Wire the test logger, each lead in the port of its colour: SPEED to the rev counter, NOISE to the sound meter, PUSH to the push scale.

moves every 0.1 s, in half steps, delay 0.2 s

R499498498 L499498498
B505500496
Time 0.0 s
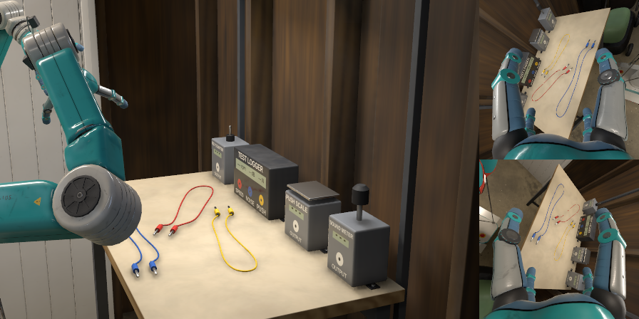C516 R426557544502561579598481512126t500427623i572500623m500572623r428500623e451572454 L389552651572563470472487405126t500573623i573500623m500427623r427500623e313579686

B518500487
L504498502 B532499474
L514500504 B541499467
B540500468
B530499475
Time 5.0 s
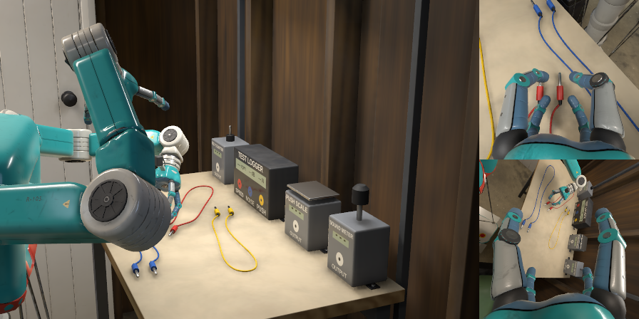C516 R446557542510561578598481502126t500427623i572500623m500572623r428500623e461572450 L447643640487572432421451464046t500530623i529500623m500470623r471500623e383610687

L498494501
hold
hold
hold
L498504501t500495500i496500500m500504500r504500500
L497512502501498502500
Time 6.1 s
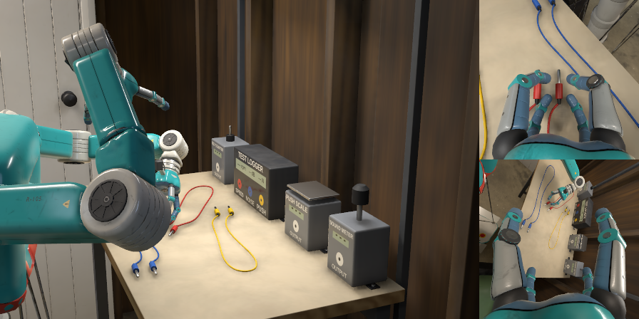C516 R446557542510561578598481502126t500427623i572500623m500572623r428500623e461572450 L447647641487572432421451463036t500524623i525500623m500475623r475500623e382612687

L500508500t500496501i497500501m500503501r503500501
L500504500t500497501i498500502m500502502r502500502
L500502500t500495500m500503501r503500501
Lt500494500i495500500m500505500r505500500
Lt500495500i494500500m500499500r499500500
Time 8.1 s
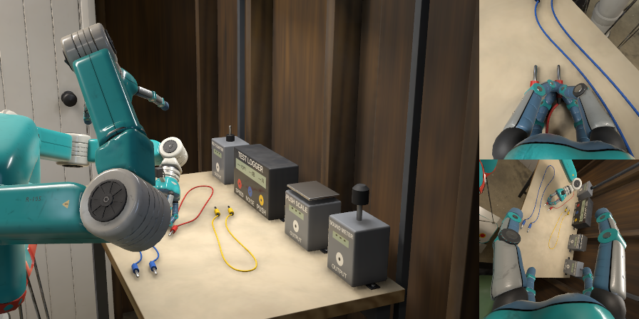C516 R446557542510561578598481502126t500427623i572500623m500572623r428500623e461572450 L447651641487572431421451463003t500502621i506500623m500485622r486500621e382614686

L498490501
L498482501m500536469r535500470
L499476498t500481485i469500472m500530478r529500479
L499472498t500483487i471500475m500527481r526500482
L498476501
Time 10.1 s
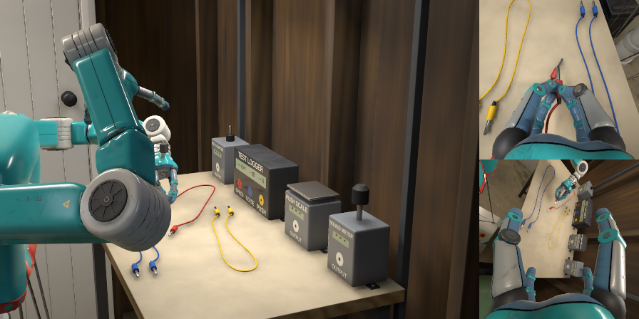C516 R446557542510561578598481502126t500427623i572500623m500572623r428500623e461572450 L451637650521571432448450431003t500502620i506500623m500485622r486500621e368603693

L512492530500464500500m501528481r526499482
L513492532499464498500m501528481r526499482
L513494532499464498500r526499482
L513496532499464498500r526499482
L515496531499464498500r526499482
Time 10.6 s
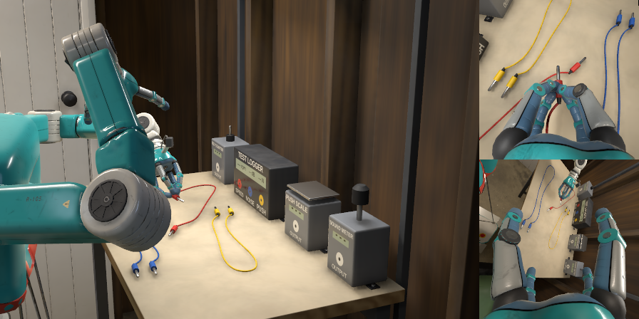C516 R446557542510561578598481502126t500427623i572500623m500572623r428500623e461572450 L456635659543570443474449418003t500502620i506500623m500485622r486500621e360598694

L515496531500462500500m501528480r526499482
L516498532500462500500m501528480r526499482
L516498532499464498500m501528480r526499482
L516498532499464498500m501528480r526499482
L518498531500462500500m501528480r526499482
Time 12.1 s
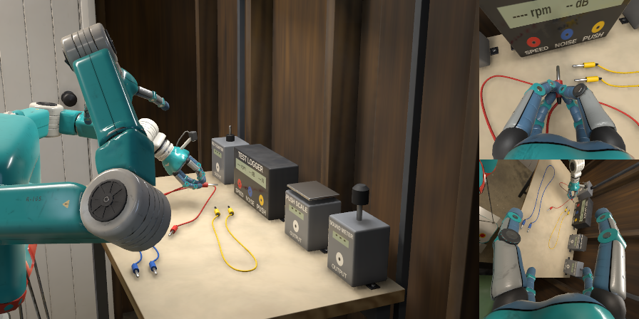C516 R446557542510561578598481502126t500427623i572500623m500572623r428500623e461572450 L472637687574567507554447434003t500502620i506500623m500485622r486500621e362594694

L529512523502482499500t500483487i471500475m501528480r526499482
L523512517m501528480r526499482
L511506507500500500500m501528480r526499482
L503500501m501528480r526499482
Lm501528480r526499482
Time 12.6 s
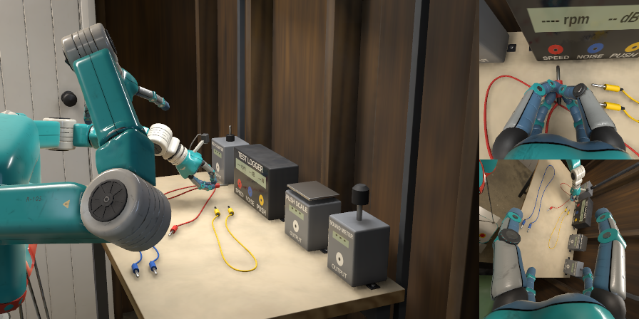C516 R446557542510561578598481502126t500427623i572500623m500572623r428500623e461572450 L481641696570566525568447449003t500502620i506500623m500485622r486500621e371604692

Lm501528480r526498482
L500496500m501528480r526498482
L507496505m502528480r526498482
L514496508m502528480r526498482
L518496508m502528480r526498482
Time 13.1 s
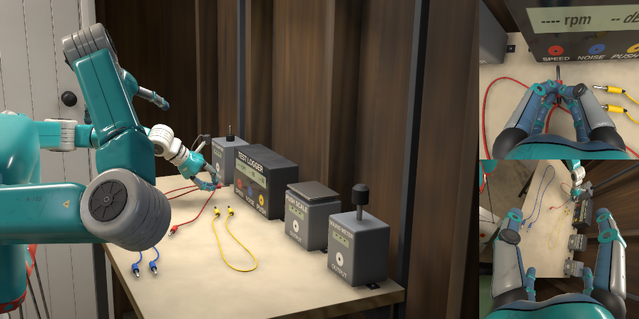C516 R446557542510561578598481502126t500427623i572500623m500572623r428500623e461572450 L481641696571566525568447449003t500502620i506500623m500485622r486500621e372604692

L521496509m502528480r526498482
L521498509m502528480r526498482
L518498508m502528480r526498482
L512498505m502528480r526498482
L508496502m502528480r526498482
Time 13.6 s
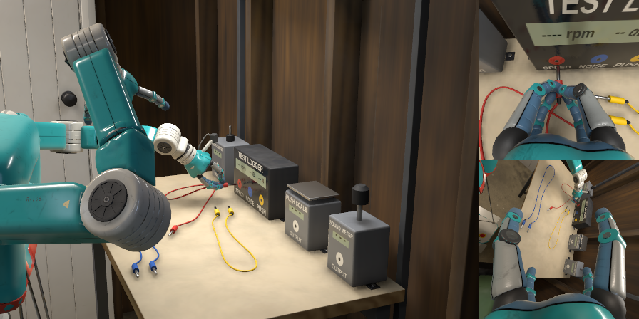C516 R446557542510561578598481502126t500427623i572500623m500572623r428500623e461572450 L487641699571566525568447449003t500502620i506500623m500485622r486500621e377605690

L506496503m502528480r526498482
L505496504m502528480r526498482
Lm502528480r526498482
Lm502528480r526498482
L499498498m502528480r526498483
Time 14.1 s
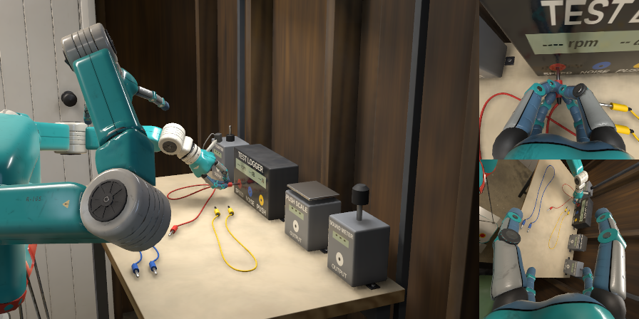C516 R446557542510561578598481502126t500427623i572500623m500572623r428500623e461572450 L489641700571566525568447449003t500502620i506500623m500485622r486500621e380606690

Lm502528480r526498483
Lm502528480r526498483
Lm502528480r526498482
L500496500m502528480r526498482
L505496502m502528480r526498482
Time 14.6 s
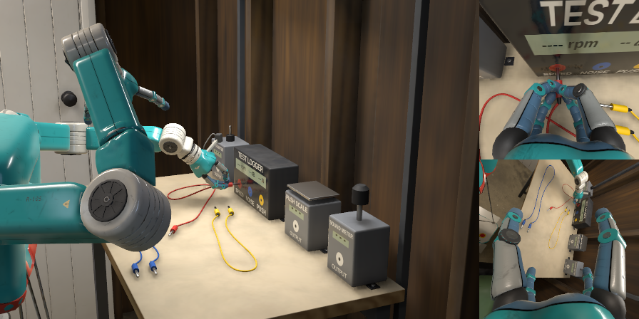C516 R446557542510561578598481502126t500427623i572500623m500572623r428500623e461572450 L490641700571566525568447449003t500502620i506500623m500485622r486500622e380606690

L508498502m502528480r526498482
L509498504m502528480r526498482
L509496504t500482486i469500473m502530478r527498480
L511496503t500480484i467500469m502533474r530498477
L514498504t500477481i464500464m502536470r533498473
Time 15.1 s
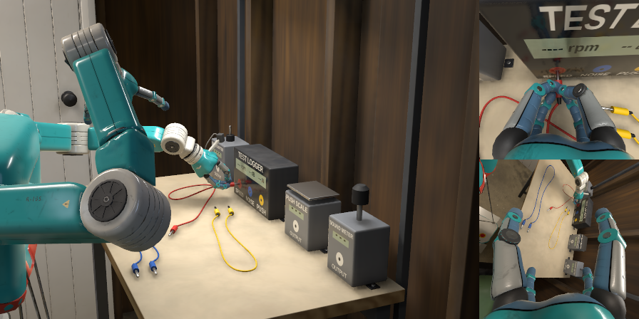C516 R446557542510561578598481502126t500427623i572500623m500572623r428500623e461572450 L491641701570566525568447449003t500501620i506500623m500485622r486500622e381606689

L515498506t500476479i463500461m502537467r534498470
L512496505m502537467r534498470
L515496506m500537468r535500469
L517496506
L520496507
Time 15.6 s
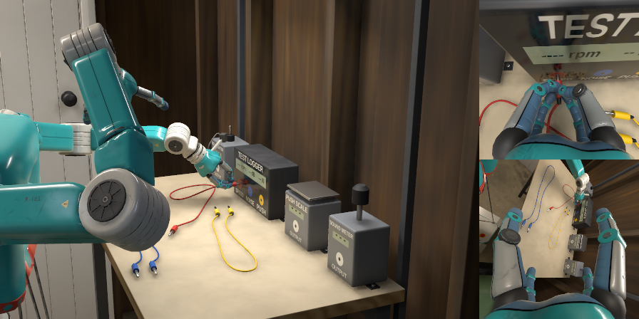C516 R446557541510561578598481502126t500427623i572500623m500572623r428500623e461572450 L493641701570567525568447449003t500501620i506500623m500485622r487500621e384606688

L523498508m500537468
L520498507
L517496506
L517496506
L520496507
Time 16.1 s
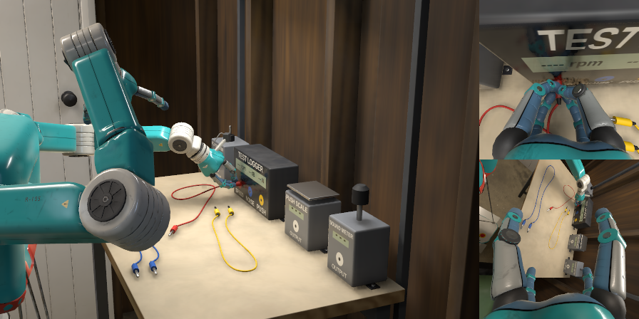C516 R446557542510561578598481502126t500427623i572500623m500572623r428500623e461572450 L496641703570567525568448449002t500501620i506500623m500485622r487500621e386607687

L526498509
L503502501500500500500
L497500499t500478480
hold
hold
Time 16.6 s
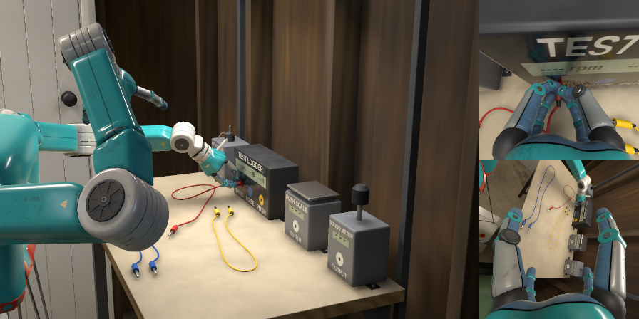C516 R445557541511561578598481502126t500427623i572500623m500572623r428500623e461572450 L496641703570567525568448449002t500500619i506500623m500484622r487500621e387606687

hold
hold
L497498499499500498500
hold
hold
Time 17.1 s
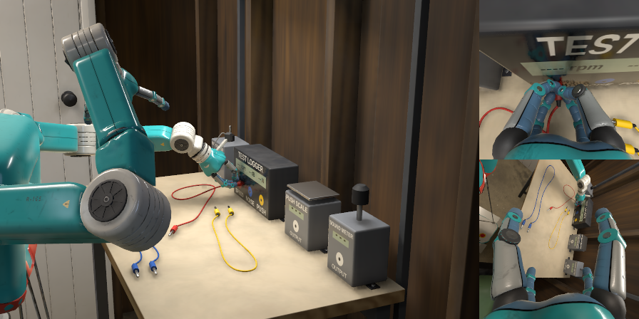C516 R446557542510561578598481502126t500427623i572500623m500572623r428500623e461572450 L496641703570567525568448449002t500500619i506500623m500484622r487500622e387606687

Lt500479480i464500462m500537468
Lt500487488i472500474m500530478r527500479
Lt500505499i494500493m500512494r509500494
Lt500519503i512500500m500497500r494500501
Lt500520504i514500501m500495501r492500501
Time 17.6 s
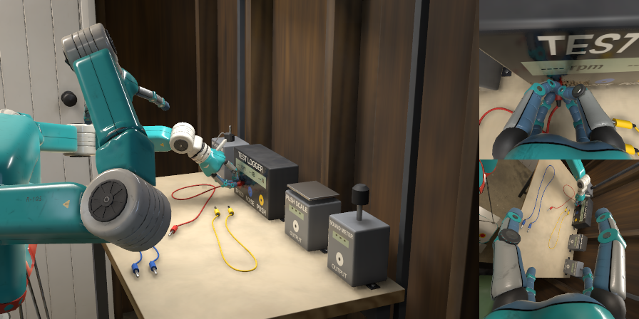C516 R446557542510561578598481502126t500427623i572500623m500572623r428500623e461572450 L496641703571567524568447449002t500500619i506500622m500484622r487500622e387607687

Lm500495501r491500502
L500498500m500495502r492500502
Lt500505502i506500502m500497501r497500501
Li507500502m500499500r501500500
Lt500505503m500501500
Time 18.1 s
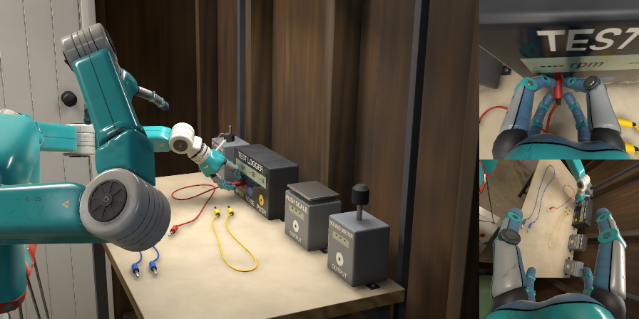C516 R446557542510561578598481502126t500427623i572500623m500572623r428500623e461572450 L496641703570567524568447449025t500518622i517500622m500479623r479500623e386607687

L503494501i508500503
L500492500t500506502i508500503
L497492499i508500503
L495492498t500506501
L493492499t500504501i506500502
Lt500501500
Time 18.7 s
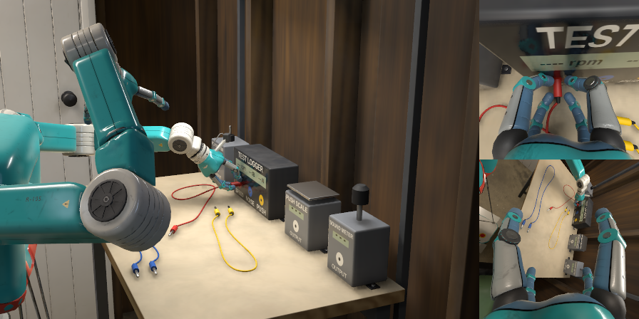C516 R446557542510561578598481502126t500427623i572500623m500572623r428500623e461572450 L495641702570567524568447449029t500521623i520500623m500479624r479500623e386607688

Lt500497499
L497496499i501500500
Lt500497499i500500499
Li497500499
L497494499r499500500
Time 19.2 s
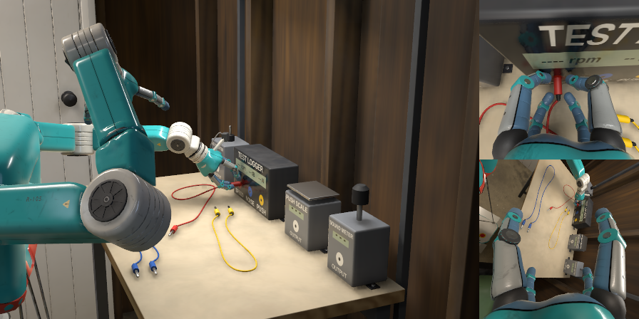C516 R446557542510561578598481502126t500427623i572500623m500572623r428500623e461572450 L494641702570567524568447449030t500522623i525500624m500479624r480500623e385606688

L490484494i497500499
L480472489t500504500i502500499m500496499r495500500
L470462476502510499500t500509500i507500499m500492499r491500500
L464460465500522500500i507500500m500492500r492500500
L463468463500530500500t500505500
L468474463500536500500
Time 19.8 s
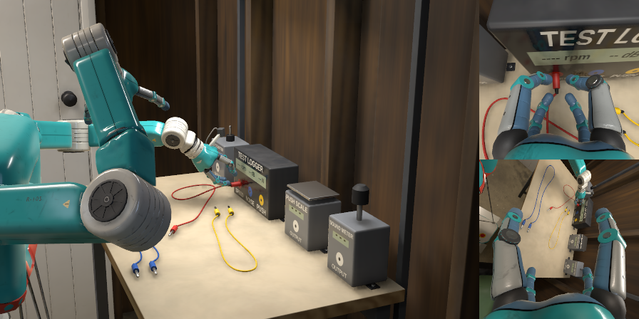C516 R446557542510561578598481502126t500427623i572500623m500572623r428500623e461572450 L490636699571566523566447447035t500525623i524500623m500476623r476500623e380603690

L472482463498538501500
L473486465498538501500i501500500
L475488464498538501500
L476490465501538502500
L479492466501538502500
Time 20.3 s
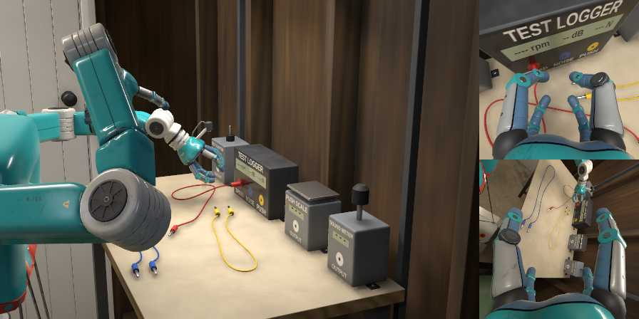C516 R446557542510561578598481502126t500427623i572500623m500572623r428500623e461572450 L482630688574567499546448428046t500530623i529500623m500471623r470500623e371596694

L479494466498540501500
L479494466498540501500
L479496466500538500500
L480498465500538500500
L481498467501538502500
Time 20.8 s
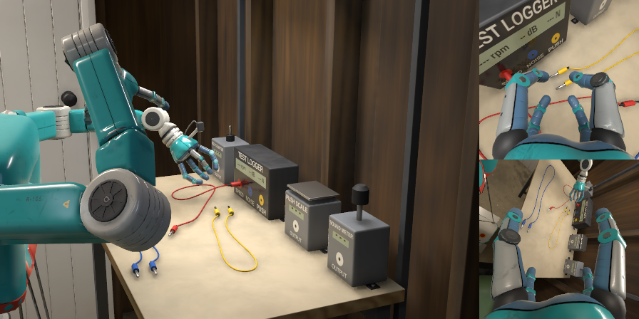C516 R446557542510561578598481502126t500427623i572500623m500572623r428500623e461572450 L476629678568568472518448417046t500530623i530500623m500471623r470500623e368595694

L483498466501538502500
L483498466500538500500
L481500467500538500500
L481502467503538501500
L483504466503538501500
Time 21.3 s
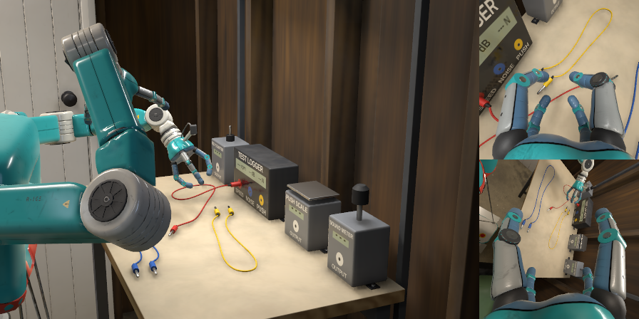C516 R446557542510561578598481502126t500427623i572500623m500572623r428500623e461572450 L471629668553569451488449415046t500530623i530500623m500471623r470500623e371599693

L483504466500538500500
L485504465500538500500
L485506465501538502500
L485506465501538502500
L485508465500538500500
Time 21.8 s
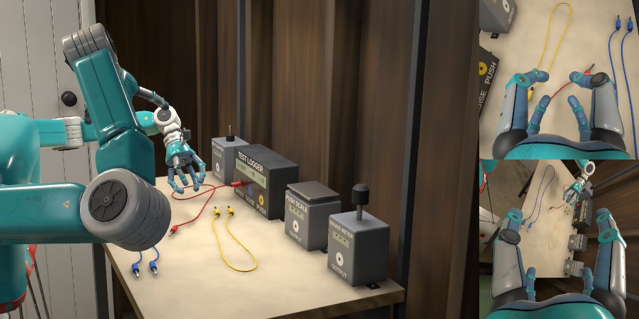C516 R446557542510561578598481502126t500427623i572500623m500572623r428500623e461572450 L466631658532570436459450424046t500530623i530500623m500471623r470500623e377603691

L483510466502538499500
L484512463502538499500
L485514462502538499500
L485518462501536502500
L484522463501534502500
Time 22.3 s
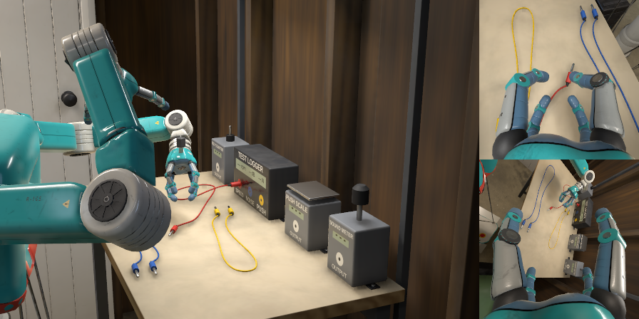C516 R446557542510561578598481502126t500427623i572500623m500572623r428500623e461572450 L462634649507571430434450443046t500530623i530500623m500471623r470500623e386606687

L486526467502530499500
L490528474
L492526482500504500500
L494516490
hold
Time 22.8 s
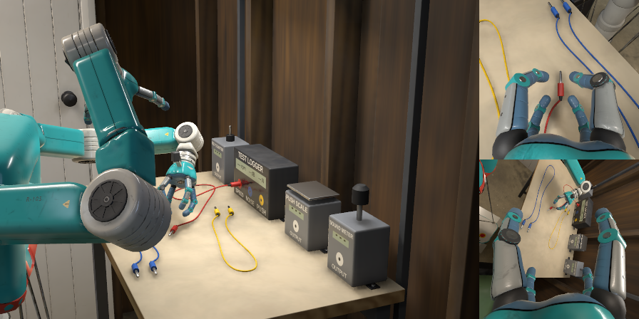C516 R446557542510561578598481502126t500427623i572500623m500572623r428500623e461572450 L458641640488572431421451463046t500530623i530500623m500471623r470500623e393610683

hold
hold
L498502501t500496500i495500500m500505500r505500500
L498510504
L498516504t500496500m500506500r505500500
L497520502t500496500i495500500m500505500r505500500
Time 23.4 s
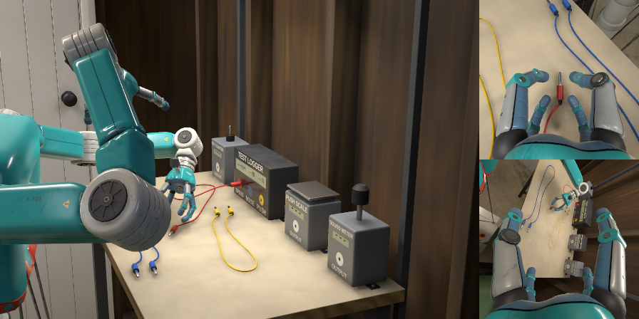C516 R446557542510561578598481502126t500427623i572500623m500572623r428500623e461572450 L457644638487572431421451463044t500529623i529500623m500471623r471500623e393612683

L498520501i496500499m500505499r504500499
L498518501t500489496i484500494m500516493r516500494
L497514499t500496500i495500500m500505500r505500500
L499508498t500497501m500502501
L499506498t500500502i501500503m500494503r495500503
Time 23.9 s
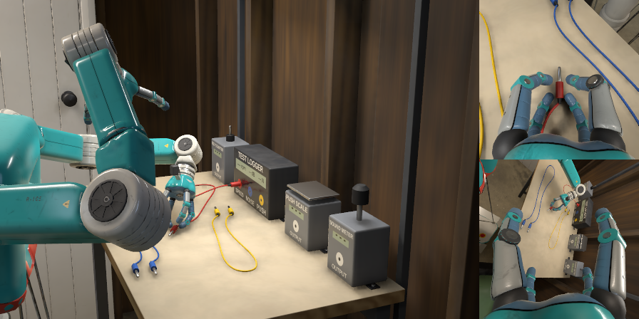C516 R446557542510561578598481502126t500427623i572500623m500572623r428500623e461572450 L457650639487572431421451463027t500521622i520500622m500481622r480500622e392614682

L499504498t500497501i498500501r496500501
Lt500495500i496500500
Lt500495500i495500500
Lt500495500i495500500
L498500501t500495500i495500500
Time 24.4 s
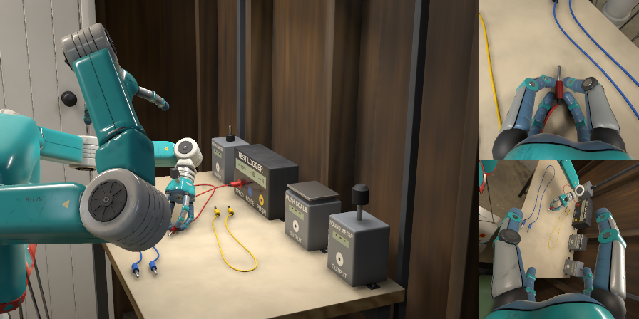C516 R446557542510561578598481502126t500427623i572500623m500572623r428500623e461572450 L457651639487572431421451463021t500516623i516500623m500482622r482500622e392615682

Lt500495500i495500500
Lt500495500i495500500
Lt500495500i495500500
Lt500495500i494500500
Lt500495497i491500495m500506498r506500498
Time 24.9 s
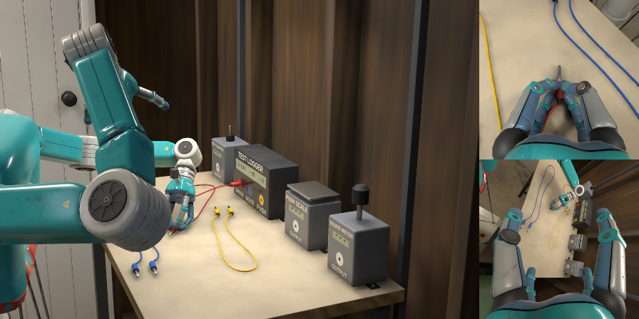C516 R446557542510561578598481502126t500427623i572500623m500572623r428500623e461572450 L457651639488572431421451463013t500509623i509500623m500482622r482500622e392615682

Lt500484488i476500481m500523487r522500488
Lt500475478i465500465m500535474r534500475
Lt500473475i463500460m500536469r536500470
Lt500475478i464500462m500534471r534500471
hold
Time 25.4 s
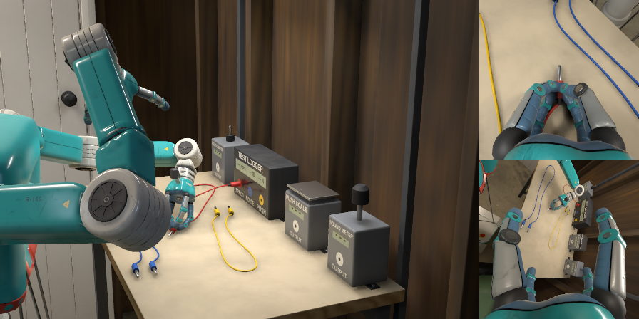C516 R446557542510561578598481502126t500427623i572500623m500572623r428500623e461572450 L457652639488571431421451463004t500504621i506500622m500486621r485500621e392615682

hold
L500498500
L500494500
L498486501
L498478501t500481485i468500471m500529479r529500479
L499472498t500484488i472500476m500525483r525500483
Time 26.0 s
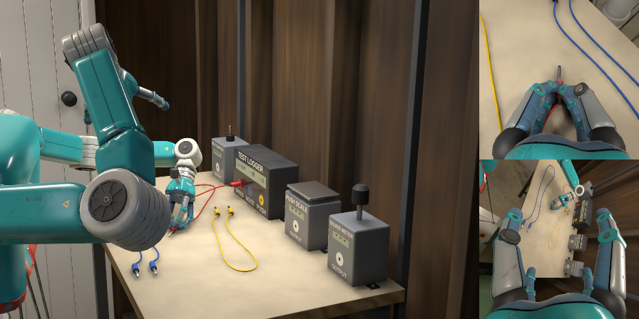C516 R446557542510561578598481502126t500427623i572500623m500572623r428500623e461572450 L457651639487571431421451463003t500503620i506500622m500486621r485500621e392615682

L499472498
L498482501
L498492501
hold
hold
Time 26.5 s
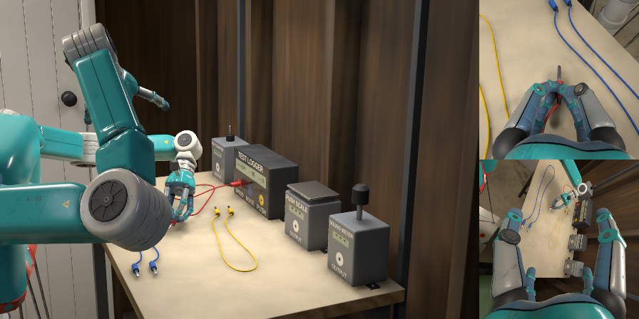C516 R446557542510561578598481502126t500427623i572500623m500572623r428500623e461572450 L457646639487572431421451463004t500503620i506500622m500486621r485500621e392612683

L498488504500496500500
L499478510500490500500
L496474521500480500500
L494474531500472500500
L493476541500466500500
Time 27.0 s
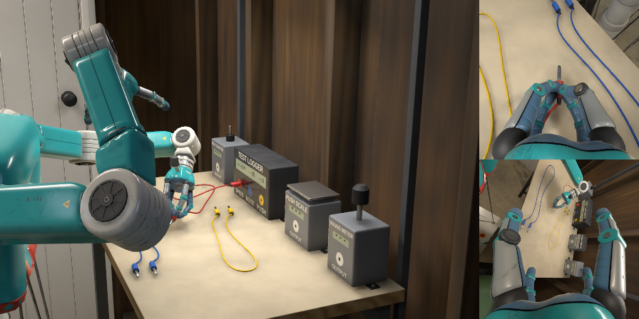C516 R446557542510561578598481502126t500427623i572500623m500572623r428500623e461572450 L457643640491572431423451459004t500503620i506500622m500486621r485500621e391611684

L494480547498464501500
L495482551497464499500
L494484554499462498500
L495486556500462500500
L495488556500464500500
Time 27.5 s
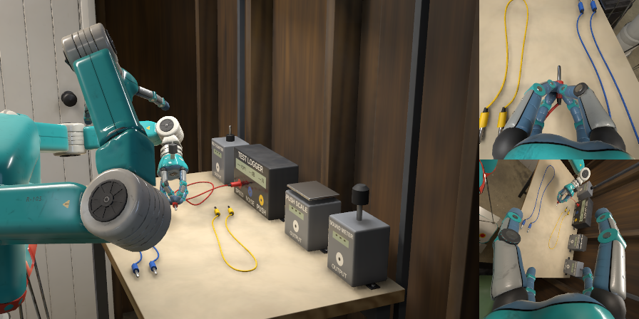C516 R446557542510561578598481502126t500427623i572500623m500572623r428500623e461572450 L456638653515571431441450436003t500503620i506500622m500486621r485500621e378607690

L496490558500464500500
L494492559498462501500
L494492559499462498500
L495494560499462498500
L497494559500464500500
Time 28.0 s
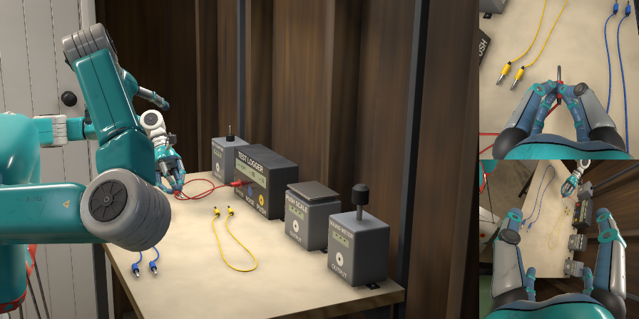C516 R446557542510561578598481502126t500427623i572500623m500572623r428500623e461572450 L456636669538570440467449420003t500503620i506500622m500486621r485500621e365601693

L497496559500464500500
L498496561500462500500
L498496561500462500500
L498496561500462500500
L498498561501462497500
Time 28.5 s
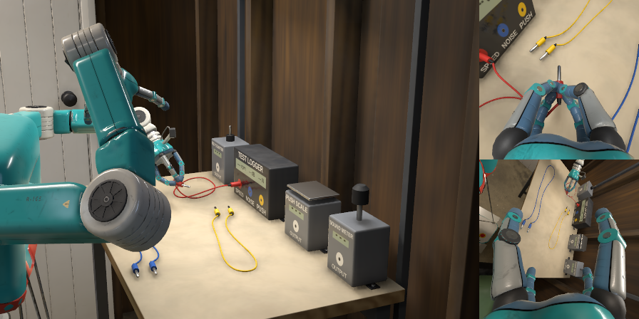C516 R446557542510561578598481502126t500427623i572500623m500572623r428500623e461572450 L456635686557570457497449414003t500503620i506500622m500486621r485500621e355595694

L498500561501464497500
L501500562500464500500
L502500564500462500500
L502500564500462500500
L502502561500464500500
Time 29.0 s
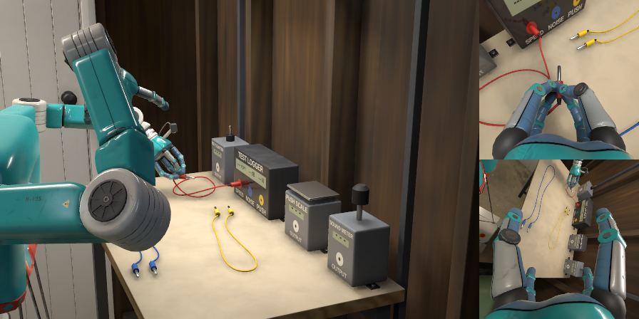C516 R446557542510561578598481502126t500427623i572500623m500572623r428500623e461572450 L456635704569569479526449418003t500503620i506500622m500486621r485500621e350590694

L505502562502464499500
L506504563502462499500
L508506562500462500500
L510508563500462500500
L513510564502462499500
